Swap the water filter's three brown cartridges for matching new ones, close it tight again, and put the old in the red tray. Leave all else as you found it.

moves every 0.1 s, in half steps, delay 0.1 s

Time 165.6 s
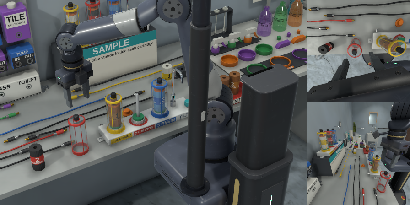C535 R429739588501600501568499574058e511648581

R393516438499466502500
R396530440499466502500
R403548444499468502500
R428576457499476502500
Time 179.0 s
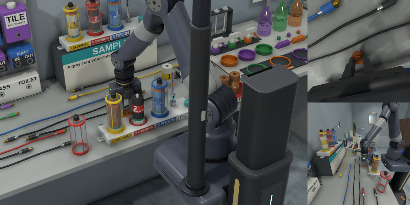C535 R467787640500600500591500541023e504657609

R501458498
R505424496
R508398491
R513384480500498500500
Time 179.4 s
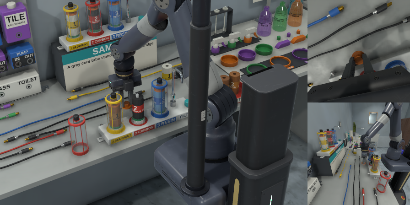C535 R467774639500600500591500541023e510653605

R519384469500494500500
R526390458500492500500
R533392447500492500500
R533400443498492499500
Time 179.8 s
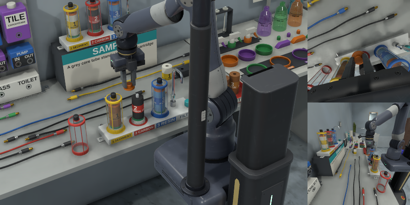C535 R472749632499600501589500545023e527645590

R533410443498492499500
R526434458498494499500
R517458473498496499500
R507480488
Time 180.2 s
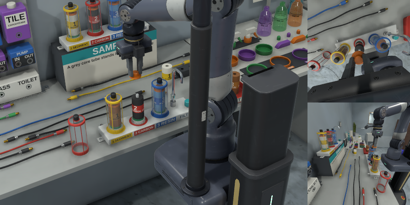C535 R478732621500600500587500549023e543643577

hold
hold
hold
hold
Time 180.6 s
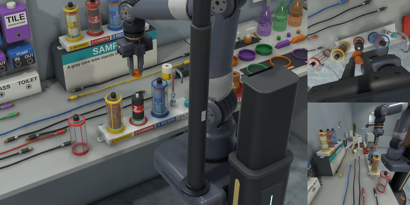C535 R478730620500600500587500550023e545643576

hold
R500500500
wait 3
R502512501
R502528501
R502554501
R502572501
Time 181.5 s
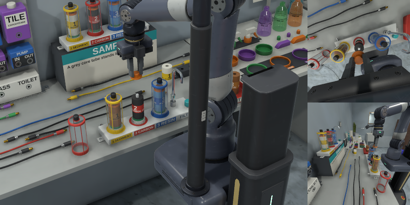C535 R478733620500600500587500550023e544643576

R502572501
R502560501
R502542501
R502524501
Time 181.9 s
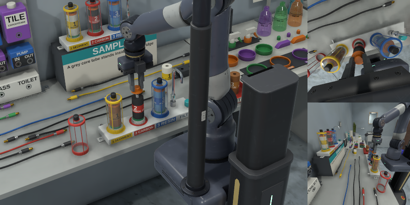C535 R478748620500600500587500550023e538643581

R503516499
R503514499
R500516500
R500516500
